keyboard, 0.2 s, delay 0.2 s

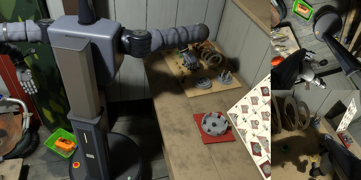R 353 974 1229, 0 100 0, 71 0 -70, 30, tips 16 16 107, 16 79 107, 6 44 75, -10 41 66, -21 39 60. L -581 886 993, 59 9 -80, 10 -99 -4, 96, tips 15 12 123, 21 -106 124, 4 -106 125, -13 -107 122, -28 -104 102. Base. Camera 1798, 0 69 73, 100 1 0

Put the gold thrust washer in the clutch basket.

R> f4
